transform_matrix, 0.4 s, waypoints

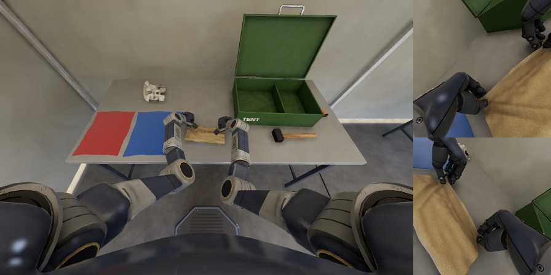R 619 -95 18, 12 4 -99, 94 33 13, 0, tips 15 41 124, 21 56 127, 4 54 125, -12 53 122, -28 55 109. L 656 102 17, 11 -4 -99, -93 35 -12, 0, tips 15 -40 124, 21 -54 126, 4 -54 125, -13 -54 121, -28 -56 109. Base. Head 0 57. Camera 104 0 724, 54 0 -84, 0 -100 0
right matrix: -0.330 0.936 0.121 0.619 0.944 0.328 0.036 -0.095 -0.006 0.127 -0.992 0.018; gripper: 0.000; thumb: 0.015 0.041 0.124; index: 0.021 0.056 0.127; middle: 0.004 0.054 0.125; ring: -0.012 0.053 0.122; little: -0.028 0.055 0.109
left matrix: -0.349 -0.930 0.114 0.656 -0.937 0.347 -0.039 0.102 -0.003 -0.120 -0.993 0.017; gripper: 0.000; thumb: 0.015 -0.040 0.124; index: 0.021 -0.054 0.126; middle: 0.004 -0.054 0.125; ring: -0.013 -0.054 0.121; little: -0.028 -0.056 0.109
base: 0.000 0.000 0.000
head: 0.000 0.996

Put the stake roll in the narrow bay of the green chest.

right matrix: -0.333 0.934 0.132 0.624 0.943 0.331 0.038 -0.092 -0.008 0.137 -0.991 0.018; gripper: 0.019; thumb: 0.015 0.030 0.124; index: 0.021 0.064 0.125; middle: 0.004 0.064 0.125; ring: -0.012 0.064 0.122; little: -0.028 0.066 0.109
left matrix: -0.350 -0.928 0.123 0.660 -0.937 0.347 -0.048 0.099 0.002 -0.132 -0.991 0.018; gripper: 0.020; thumb: 0.015 -0.029 0.124; index: 0.021 -0.064 0.125; middle: 0.004 -0.064 0.125; ring: -0.013 -0.065 0.121; little: -0.028 -0.065 0.109
head: 0.003 0.994
